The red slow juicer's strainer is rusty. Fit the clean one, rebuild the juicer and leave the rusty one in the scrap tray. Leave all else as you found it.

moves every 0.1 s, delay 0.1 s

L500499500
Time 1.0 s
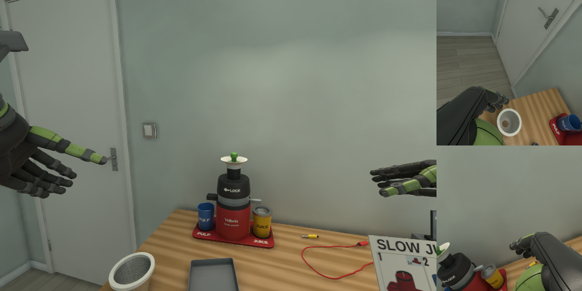C509 R591534337427545552558499581096t515488623i521606624m504606625r487607622l472604602e623580255 L437523324554561558584459465096t515512623i521394624m504394625r487393622l472396602e387526246 E521509

E500510
E500535
R501499500 E499569
E499599
E499614
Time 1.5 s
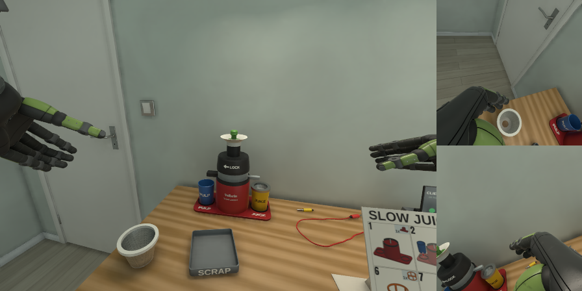C519 R591530337427545552558499581096t515488623i521606624m504606625r487607622l472604602e623576255 L437518324554561558584459465096t515512623i521394624m504394625r487393622l472396602e387522246 E521519

E499609
E499586
hold
hold
hold
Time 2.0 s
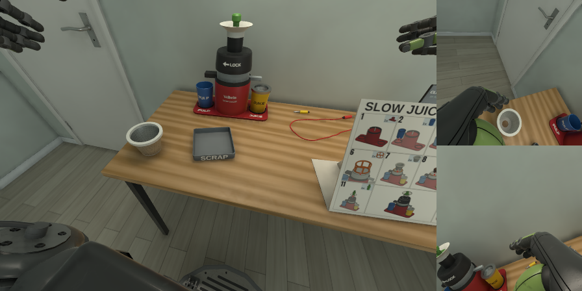C546 R591519340427545553558499581096t515488623i521606624m504606625r487607622l472604602e622565258 L437508327554561558584459465096t515512623i521394624m504394625r487393622l472396602e386511249 E521546

hold
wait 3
R500499500 L501499500
R500495500e500496500 L501495500e500496500
R500489500e500490500 L501489500e500489500
R501483499e500483499 L500483500e500483500
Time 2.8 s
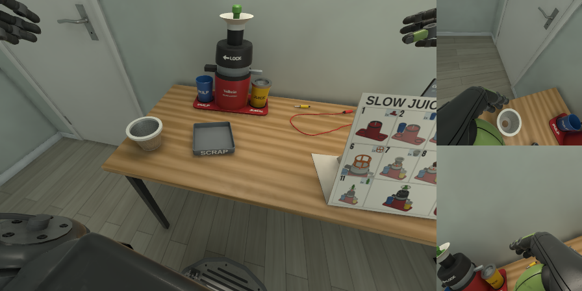C547 R590519340427545552558499581096t515488623i521606624m504606625r487607622l472604602e622564258 L437507327554561558584459465096t515512623i521394624m504394625r487393622l472396602e386510249 E521547

R501478499e500479500 L500478500e500479500
R501473500e500475502 L500473500e502476499
R500475500e500476502 L501475500e502477499
R500479500e500479500 L501478499e501480500
R501482500e500482499 L501481499e499482500
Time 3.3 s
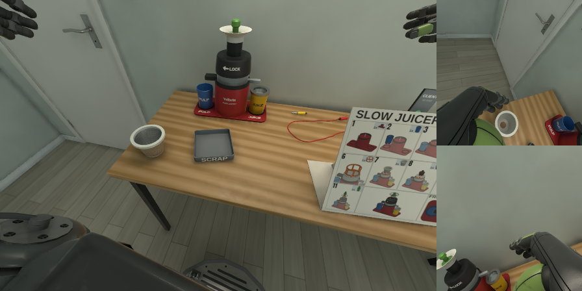C547 R590517340427545552558499581096t515488623i521606624m504606625r487607622l472604602e622563259 L437506327554561558584459465096t515512623i521394624m504394625r487393622l472396602e387509249 E521547

R501481500e500481500 L500480500e499481500
R500480500e500480500 L500479500e500480500
R500479500e500480500 L500479500e500480500
R501479499e500480500 L501479500e500480500
R501479499e500480500 L501480500e500480500
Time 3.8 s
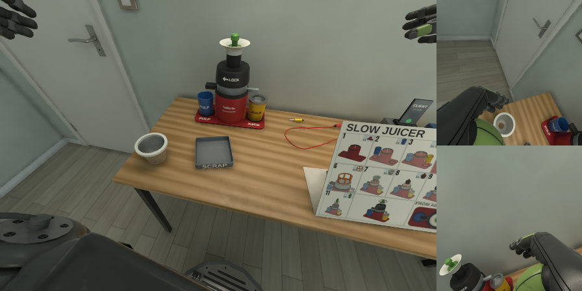C547 R590517340427545552558499581096t515488623i521606624m504606625r487607622l472604602e622562258 L437505327554561558584459465096t515512623i521394624m504394625r487393622l472396602e387508249 E521547

R500481500e500481500 L500481499e499481500
R500480500e500480500 L500479499e499480500
R500478499e500479500 L500477499e500479500
R500479499e500480499 L500479500e500480500
R501484499e501484498 L501484499e498483501
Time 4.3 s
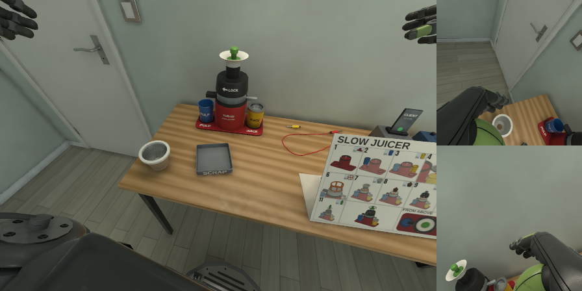C547 R590517340427545552558499581096t515488623i521606624m504606625r487607622l472604602e622563258 L437505327554561558584459465096t515512623i521394624m504394625r487393622l472396602e387510249 E521547

R501491500e500490498 L501491499e497489501
hold
hold
hold
hold
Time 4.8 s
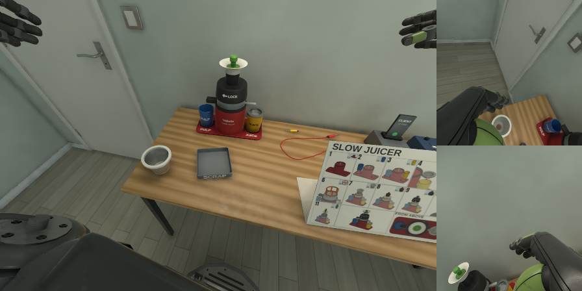C547 R591520340428545552558499581096t515488623i521606624m504606625r487607622l472604602e622565258 L437508327554561558584459465096t515512623i521394624m504394625r487393622l472396602e386511249 E521547

hold
B502502501
R500499499 B509508505
B519517511
B530526517
